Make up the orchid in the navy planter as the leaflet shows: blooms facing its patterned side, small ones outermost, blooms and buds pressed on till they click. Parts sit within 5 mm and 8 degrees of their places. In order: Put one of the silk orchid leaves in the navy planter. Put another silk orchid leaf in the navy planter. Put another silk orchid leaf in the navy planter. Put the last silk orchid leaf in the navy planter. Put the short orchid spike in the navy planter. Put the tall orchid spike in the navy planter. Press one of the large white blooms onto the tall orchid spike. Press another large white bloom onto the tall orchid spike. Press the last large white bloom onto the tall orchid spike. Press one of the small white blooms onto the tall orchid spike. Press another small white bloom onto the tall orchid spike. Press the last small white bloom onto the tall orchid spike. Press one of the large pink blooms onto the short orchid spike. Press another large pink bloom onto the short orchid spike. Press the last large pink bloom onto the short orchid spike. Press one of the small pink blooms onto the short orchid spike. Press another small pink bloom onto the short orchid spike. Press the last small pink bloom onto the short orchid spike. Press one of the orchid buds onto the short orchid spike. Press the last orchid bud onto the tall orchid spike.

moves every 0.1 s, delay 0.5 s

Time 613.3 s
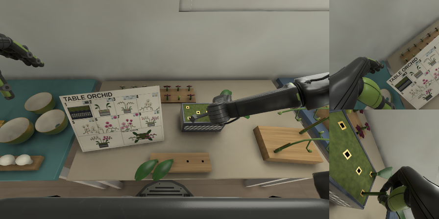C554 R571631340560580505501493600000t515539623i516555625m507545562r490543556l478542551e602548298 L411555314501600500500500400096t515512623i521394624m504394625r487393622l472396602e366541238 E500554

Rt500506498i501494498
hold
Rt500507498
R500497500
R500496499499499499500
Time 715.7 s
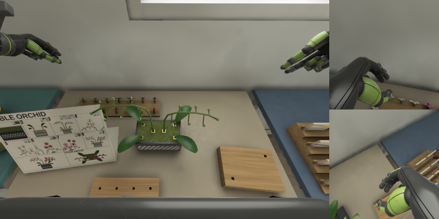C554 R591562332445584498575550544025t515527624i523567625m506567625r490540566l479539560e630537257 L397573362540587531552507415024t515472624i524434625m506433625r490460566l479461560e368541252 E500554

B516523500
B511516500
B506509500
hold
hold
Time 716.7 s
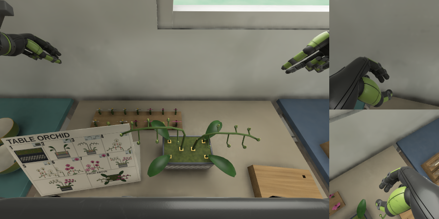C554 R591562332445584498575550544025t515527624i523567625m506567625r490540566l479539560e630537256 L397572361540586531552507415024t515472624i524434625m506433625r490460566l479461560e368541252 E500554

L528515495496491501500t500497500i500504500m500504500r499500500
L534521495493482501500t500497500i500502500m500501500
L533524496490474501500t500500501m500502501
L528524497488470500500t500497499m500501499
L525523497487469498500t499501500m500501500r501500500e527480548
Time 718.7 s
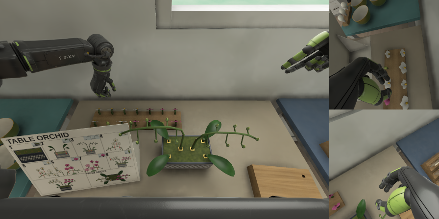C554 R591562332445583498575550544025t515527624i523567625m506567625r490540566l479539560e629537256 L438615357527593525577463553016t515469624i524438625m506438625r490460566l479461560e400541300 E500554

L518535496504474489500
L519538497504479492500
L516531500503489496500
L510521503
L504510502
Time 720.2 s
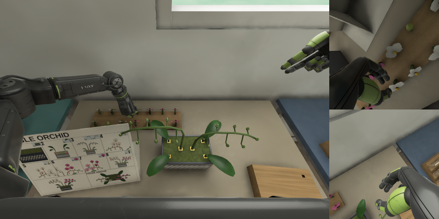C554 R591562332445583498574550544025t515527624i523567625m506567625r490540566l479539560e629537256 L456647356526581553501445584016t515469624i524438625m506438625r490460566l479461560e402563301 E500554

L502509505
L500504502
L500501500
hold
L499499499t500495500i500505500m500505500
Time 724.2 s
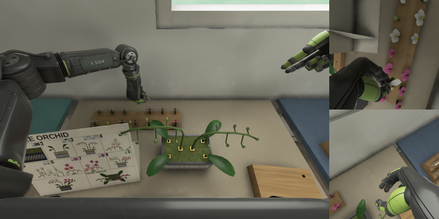C554 R591562332445583498574550544025t515527624i523567625m506567625r490540566l479539560e629537256 L475620355550582527550447568000t515461624i523446626m506447625r490459561l478460556e413550308 E500554

L521466482500534500500
L521468480500534500500
L521469478501535499500
L520470477501535499500
L519472474500535499500
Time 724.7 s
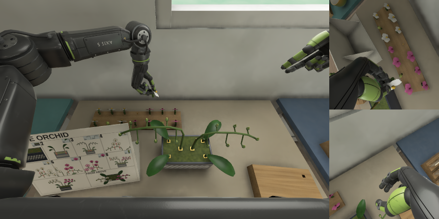C554 R591562332445583498574550544025t515527624i523567625m506567625r490540566l479539560e629537256 L486603349558582496579446529000t515461624i523446626m506447625r490459561l478460556e422541310 E500554

L519474471500535500500e518479497
L519476468500535500500e518475495
L517479465500534499500e516479495
L515484462499534499500e513486496
L513488460499535499500e512483494
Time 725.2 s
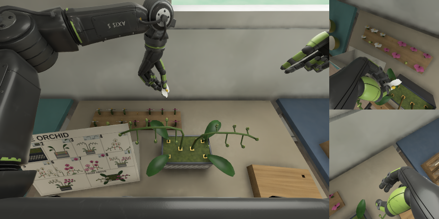C554 R590562332445583498574550544025t515527624i523567625m506567625r490540566l479539560e629537256 L498585337541582460578446470000t515461624i523446626m506447625r490459561l478460556e430532311 E500554

L510494457500535499500e510485495
L506502455500533499500e508494498
L501513454499528499500e505502501
L496521455499520500500e504507503
L494522467500511500500e503508503
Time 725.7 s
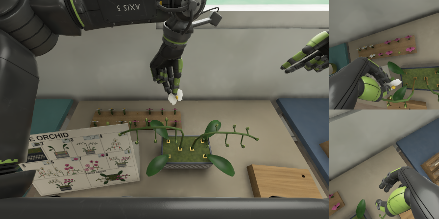C554 R590562332445583498574550544025t515527624i523567625m506567625r490540566l479539560e629537257 L507574319509582443544445429000t515461624i523446626m506447625r490459561l478460556e438522309 E500554

L495519482
L497511493
R499498499
hold
hold
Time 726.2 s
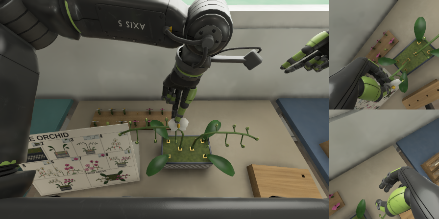C554 R590562332445583498574550544025t515527624i523567625m506567625r490540566l479539560e628537257 L508578296478581446500445417000t515461624i523446626m506447625r490459561l478460556e441519308 E500554

L500500498501500499500
L502502497502499498500
L503503496502499498500
L502503496
L500503497501500499500
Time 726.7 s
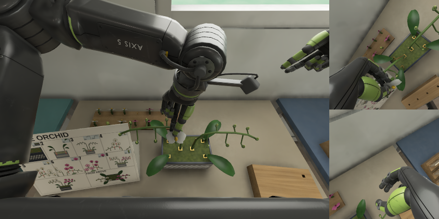C554 R590562332445583498574550544025t515527624i523567625m506567625r490540566l479539560e628537257 L507583291476581447498445416000t515461624i523446626m506447625r490459561l478460556e442521309 E500554

L499504498
L497504499
L497504499
L498506499
L500507499
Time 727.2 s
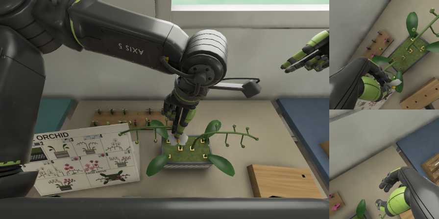C554 R590562332445583498574550544025t515527624i523567625m506567625r490540566l479539560e629537257 L509585290479583449497447415000t515461624i523446626m506447625r490459561l478460556e443521309 E500554

hold
hold
hold
hold
hold
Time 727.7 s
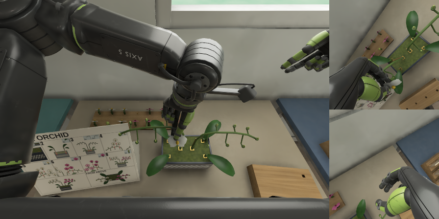C554 R590562332445583498574550544025t515527624i523567625m506567625r490540566l479539560e629537257 L508587290479584449497447415000t515461624i523446626m506447625r490459561l478460556e442522309 E500554

L498499499
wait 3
L498501499t501491497i500504498m499504498l501500499
L498503499t501483494i499508497m499508496r500499498
L499505499t502477490i498511495m499510494r500499497l500499498
L499506499l500499498
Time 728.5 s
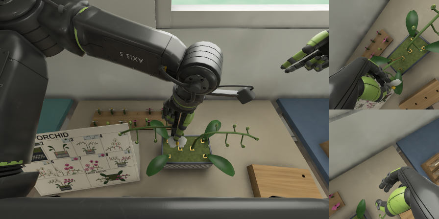C554 R590562332445583498574550544025t515527624i523567625m506567625r490540566l479539560e629537257 L508589290479584449497447415000t515462624i523446626m506447625r490459561l478460556e442523309 E500554

L499508499t503477490r500499497l500499498
L499509499i497508497m500508496l500499498
L499510499i497509497r500499498
L499511499l500500498
hold
hold
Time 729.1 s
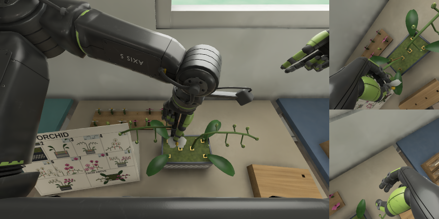C554 R590562332445583498574550544025t515527624i523567625m506567625r490540566l479539560e629537257 L508590290479583449497447415000t514461624i524449624m506449624r490458559l478459554e442524310 E500554

L498505499
L498501499
L499497499
L500493499
L501491499500500501500t504476490i498510495m498508495r500500499
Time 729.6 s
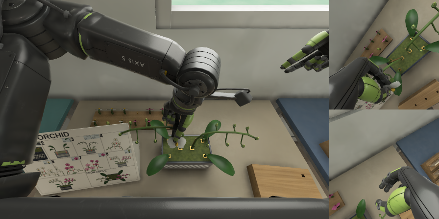C554 R590562332445583498574550544025t515527624i523567625m506567625r490540566l479539560e629537258 L509591291479584449497447415000t512465624i522452624m507452622r490457556l478458551e443525311 E500554

L502491499500500502500t503478491m497511494
hold
hold
L499499499
hold
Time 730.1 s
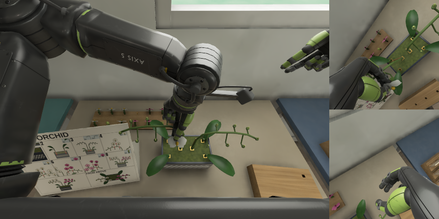C554 R590562332445583498574550544025t515527624i523567625m506567625r490540566l479539560e628537257 L508589290479583449497447415000t514461624i523449625m508449624r490457556l478458551e443524310 E500554

hold
L499502499t502478491i497512494m503511493
L499505499
L499506499
L499506499t500483494i498509496m498507496
Lt500494498i499503499m498503499
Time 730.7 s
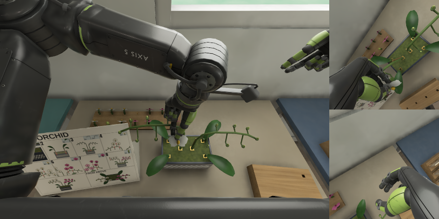C554 R590562332445583498574550544025t515527624i523567625m506567625r490540566l479539560e629537257 L509587290478583449498447415000t514462624i523449625m502450624r490457556l478458550e444522309 E500554

Lt499500500i500498501m499498501
Lt500502499i500496500m500496500
Lt500504499i500494500m500494500
Lt501506499i500490500m500490500r500502504l501501504
Lt501505500m499492501r500501504l500501503
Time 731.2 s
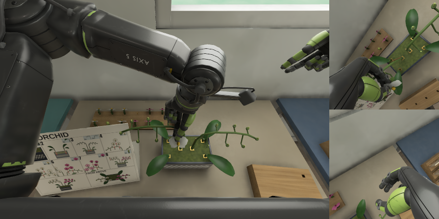C554 R590562332445583498574550544025t515527624i523567625m506567625r490540566l479539560e629537257 L509590290477583449498447415000t514463624i524450624m507450623r490457556l478458550e445524310 E500554

Lt501502501m500494502r500502507l501502506
L499498499m500495502l500501502
L500493503m500496502r500500504l501502503
L502487509m499496501r500500502l501501503
L501481518500499500500m500499500r500500502
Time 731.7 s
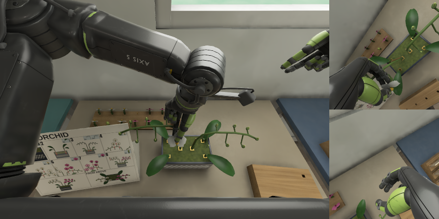C554 R590562332445583498574550544025t515527624i523567625m506567625r490540566l479539560e628537257 L509590291477583449498447415009t514467624i523443625m507444624r490458556l478459551e445524310 E500554

L498478527500497500500t500499500m500501500r500500502
L490482537500489500500l500500501
L480489544500479500500r500500501e480497498
L473497544500471500500
L470502540500467500500
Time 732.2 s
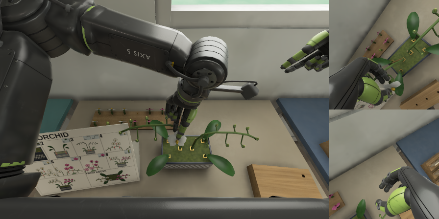C554 R590562332445583498574550544025t515527624i523567625m506567625r490540566l479539560e629537257 L510587293478583449498447415017t515469625i523438625m506436626r490459564l479461558e445523310 E500554

L469507535500466501500
L467510532500466501500
L466513529500466500500
L465514527500465500500
L464516524500465500500e477508496
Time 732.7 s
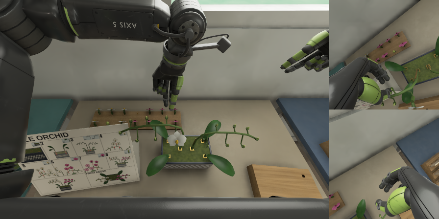C554 R590562332445583498574550544025t515527624i523567625m506567625r490540566l479539560e628537257 L502581314496582444527446420016t515469625i523438625m506437626r490460566l479462559e436521308 E500554

L463518522500466500500
L463519520500466500500
L463521518500466501500
L463522516500466500500
L464523514500466500500
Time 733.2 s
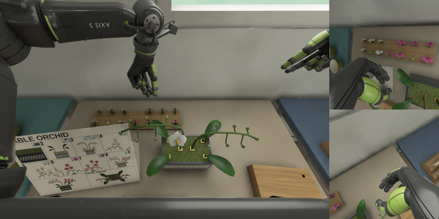C554 R590562332445583498574550544025t515527624i523567625m506567625r490540566l479539560e629537257 L488587330528582450566446448016t515469625i523438625m506437626r490460566l479462559e422526307 E500554

L464524513499466500500
L464525511499466500500e481512491
L464526509500465500500e480511489
L464526508501465500500e481511489
L465527506500466500500
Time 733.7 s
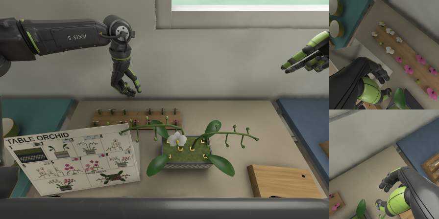C554 R591562332445583498574550544025t515527624i523567625m506567625r490540566l479539560e629537256 L468599343554582479584446504016t515469625i523438625m506437626r490460566l479462559e409533304 E500554

L466528504500466500500
L467529503500466499500
L467529503500466499500
L467531501500466500500
L468533499500467500500
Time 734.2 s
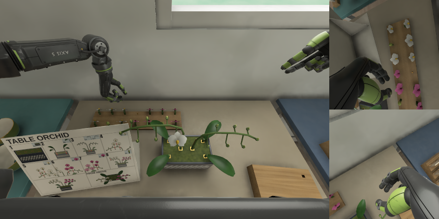C554 R591562332445583498574550544025t515527624i523567625m506567625r490540566l479539560e629537256 L449614351556581515564446554016t515469625i523438625m506437626r490460566l479462559e398540298 E500554

L468536499501474500500
L469538499501482500500
L477532500500491500500
L487522501500497500500e504508503
L496510501e504504504
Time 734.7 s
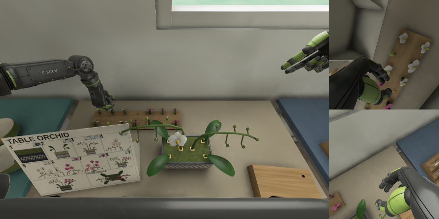C554 R591562332445583498574550544025t515527624i523567625m506567625r490540566l479539560e629537256 L431630354537581545519446582016t515469625i523438625m506437626r490460566l479462559e389548292 E500554

Le502501502
hold
hold
hold
hold
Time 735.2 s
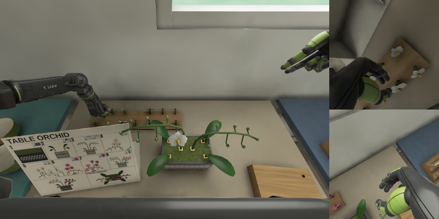C554 R591562332445583498575550544025t515527624i523567625m506567625r490540566l479539560e629537256 L419647355526581553500445584016t515469625i523438625m506437626r490460566l479462559e388555290 E500554

hold
L501499499
hold
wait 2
L501503503
L503508507499499500500
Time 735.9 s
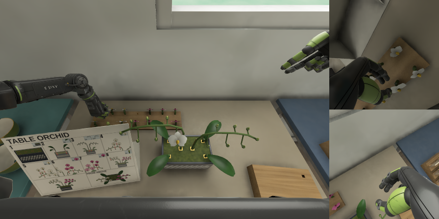C554 R591562332445583498575550544025t515527624i523567625m506567625r490540566l479539560e629537256 L419647355526581553500445584016t515469625i523438625m506437626r490460566l479462559e388556290 E500554

L505511509
L505512508
L503511507
L502509505
L501504502
L501501500
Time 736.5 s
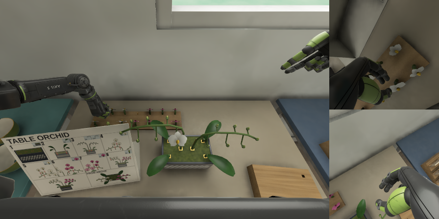C554 R591562332445583498575550544025t515527624i523567625m506567625r490540566l479539560e629537257 L420649357525581553500446584016t515469625i523438625m506437626r490460566l479462559e390557292 E500554

hold
Lt500494500i500503501m500506500
hold
Lt500494499i500504500m500506499
Lt500494500i500506500m500506500
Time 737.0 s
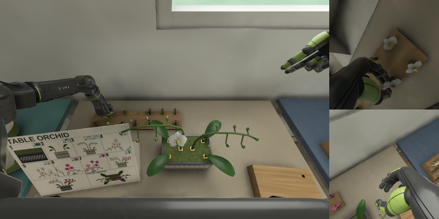C554 R591562332445583498575550544025t515527624i523567625m506567625r490540566l479539560e629537256 L422654360525581552499446584016t515469625i523438625m506437626r490460566l479462559e394562295 E500554

Lt500495500i500506500m500506500
Li500506500m500505500
Lt500497499i500502499m500502499
Lt501494497i500503498m500502498r500500498l500499499
Lr500500497l501499498
hold
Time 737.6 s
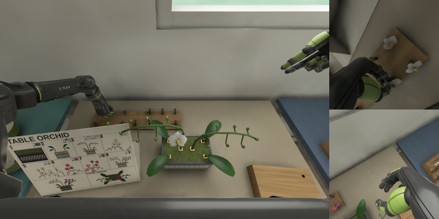C554 R591562332445583498575550544025t515527624i523567625m506567625r490540566l479539560e629537256 L422654360525581552499446584004t515462624i523442626m506444625r490460566l479462559e395562295 E500554

L499498499t500495499r500500497l500500498
L499494499
L499489499r500499498l500499498
L499486499
L500487499
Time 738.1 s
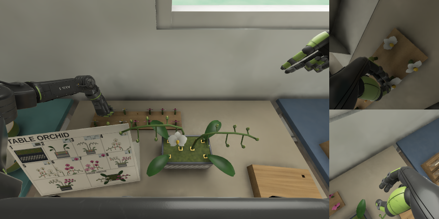C554 R591562332445583498575550544025t515527624i523567625m506567625r490540566l479539560e629537256 L422654360525581552499446584000t515460624i524445625m507447626r490459564l479461558e395562295 E500554

L500491500
hold
hold
hold
L502491496
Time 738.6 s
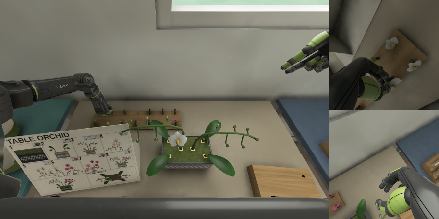C554 R591562332445583498574550544025t515527624i523567625m506567625r490540566l479539560e629537256 L422651360525581552499446584000t515460625i524445625m507446626r490459561l479460555e393560295 E500554

L505481493500501500500
L508468490500507500500
L512459486500516499500
L513457485500525499500
L513460486500530500500
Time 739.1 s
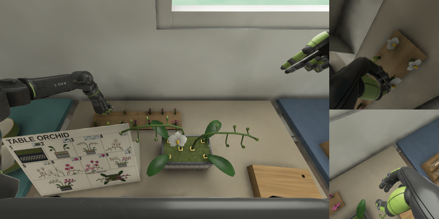C554 R591562332445583498575550544025t515527624i523567625m506567625r490540566l479539560e629537256 L422649360525581552499446584000t515460625i524445625m507446626r490459561l479460555e393558294 E500554

L514462486500533500500
L514463486500533500500e502481501
L515465485500533500500
L516465484499533500500
L517466483499533499500
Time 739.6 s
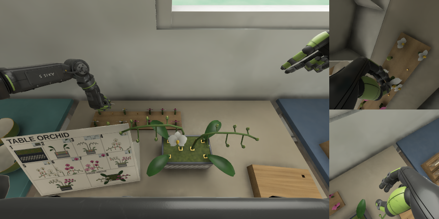C554 R591562332445583498574550544025t515527624i523567625m506567625r490540566l479539560e629537257 L428630354539581544522446581000t515460625i524445625m507446626r490459561l479460555e388550291 E500554

L518467484500534499500
L519468483500534500500t501495499
L520467482500533500500
L521469481500533499500e509483504
L522470481500533499500
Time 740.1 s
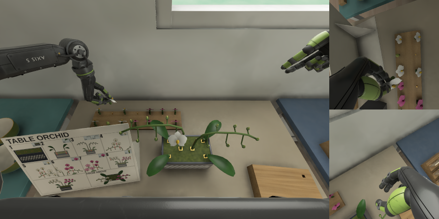C554 R591562332445583498574550544025t515527624i523567625m506567625r490540566l479539560e629537257 L437611345557581513565446554000t515460625i524445625m507446626r490459561l479460555e388540289 E500554

L523471480499533500500
L524472479499533500500
L525473478500533499500
L525475476500533499500
L526476475499533500500
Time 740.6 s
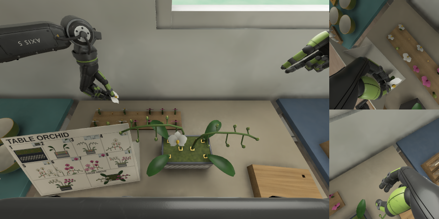C554 R591562332445583498574550544025t515527624i523567625m506567625r490540566l479539560e629537257 L446596335556581481583446511000t515460625i524445625m507446626r490459561l479460555e390532290 E500554

L527478475499533500500e519485508
L529481474500533499500e521485508
L530483472500533499500e522487508
L530486470499533499500e525490510
L530489470499533500500e527490510
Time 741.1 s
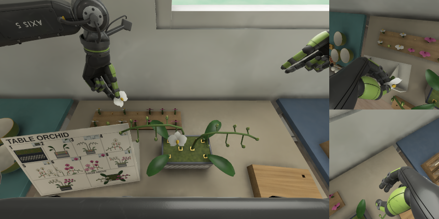C554 R591562332445583498574550544025t515527624i523567625m506567625r490540566l479539560e629537257 L460580322531581450572446456000t515460625i524445625m507446626r490459561l479460555e397525293 E500554

L531495469499533500500
L532501467500531499500
L532512466500525499500
L528521469499517500500
L519523479499508500500
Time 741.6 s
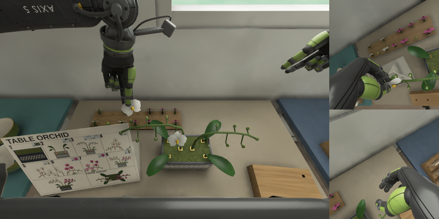C554 R591562332445583498574550544025t515527624i523567625m506567625r490540566l479539560e629537257 L475571307496580441533445423000t515460625i524445625m507446626r490459561l479460555e408518298 E500554

L509519489500502499500
L501511496
hold
hold
hold
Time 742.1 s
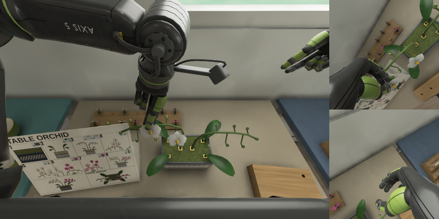C554 R590562332445583498574550544025t515527624i523567625m506567625r490540566l479539560e629537257 L489575292470580448497445417000t515460625i524445625m507446626r490459561l479460555e426516305 E500554

L500500501499500501500
L500502503497501501500
L500504504496500501500
L500504504497500501500e503502502
L499503502
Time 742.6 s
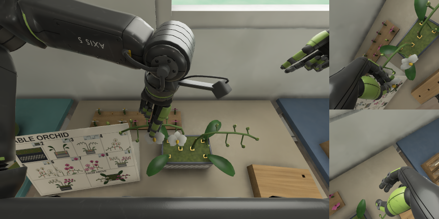C554 R590562332445583498574550544025t515527624i523567625m506567625r490540566l479539560e629537257 L492581290470580448495445417000t515460625i524445625m507446626r490459561l479460555e429519306 E500554

L498503500
L497504499500500500500
L497504499
L498506499
L499507499
